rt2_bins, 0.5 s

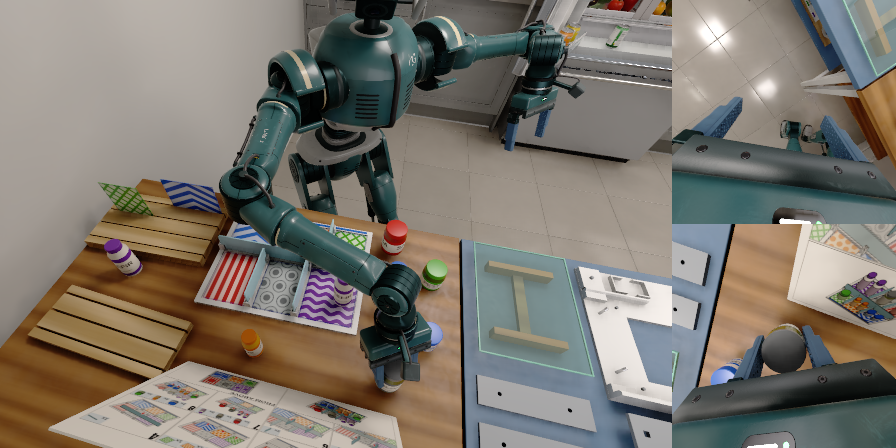R 633 -318 68, 34 -7 -94, -20 -98 0, 51. L 356 292 185, 30 0 -95, 1 -100 0, 110. Base. Camera 707 -512 710, -52 34 -78, 51 86 3

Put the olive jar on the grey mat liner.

0 117 124 153 128 129 135 165 128 128 128 128 128 128 0 128 128 128
